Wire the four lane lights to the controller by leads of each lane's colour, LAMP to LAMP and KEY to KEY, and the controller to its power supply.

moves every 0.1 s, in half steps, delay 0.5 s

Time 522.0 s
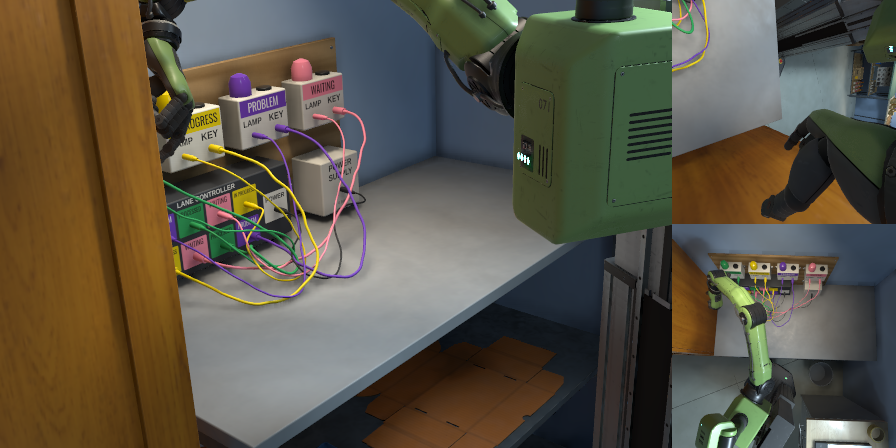C521 R427571535441567456581548466049t515503625i515590626m507544574r490540566e502502565

R490506516496530495500t501509491i500489484
R484510521494540492500t501512483i501489483
R482510523492546491500t500510484i501491487
R479510525489552491500t500509489i501491495
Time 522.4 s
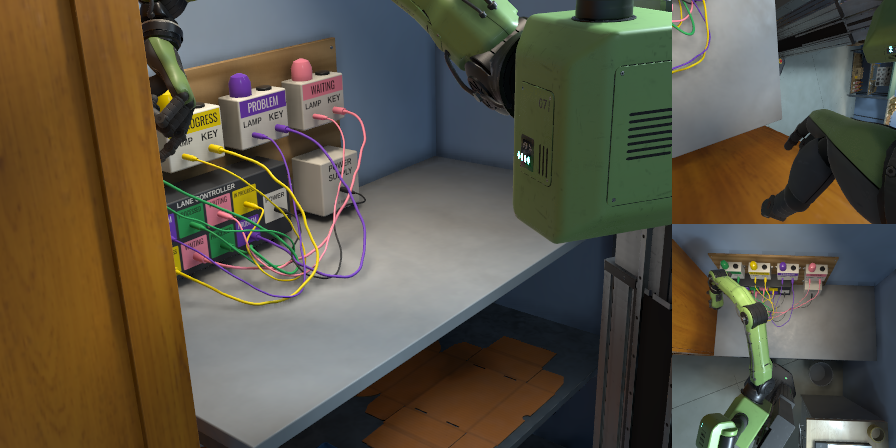C521 R427571536441567456580548465049t515503625i515590626m507544574r490540566e502502566

R479512528488556489500t500510496i501490499
R479514531485558489500t501507499i501495500
R479514531483558489500t500503500i500495500
R478512529483558489500
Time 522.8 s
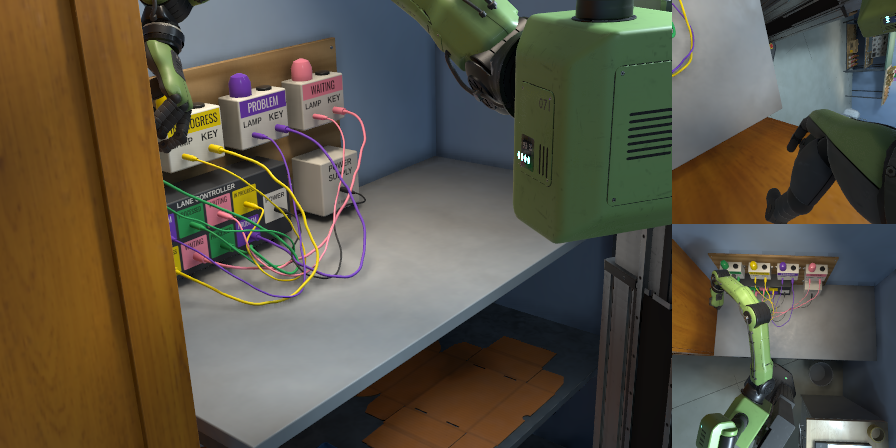C521 R424573540435568467573544447032t517514613i516578610m507544574r490540566e503503568

R476512531481558490500
R476512531479556491500t500503500i500499500
R479512531477556491500t501503500
R479512531475556492500t501503500
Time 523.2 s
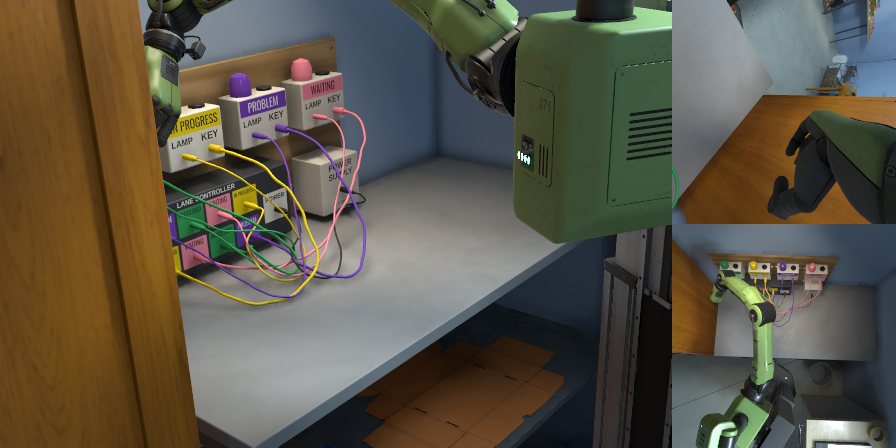C521 R419576547431572488547532418018t517523606i517569608m507544574r490540566e505506573

R479512531475556492500t500500499i500498499
R480512530474554493500t500504498i501494498m500500498r500500498
R480514530474554493500t500501500i500499500m499500500r500500499
R479518528476550496500t501505499i501496499m500500498r500500498
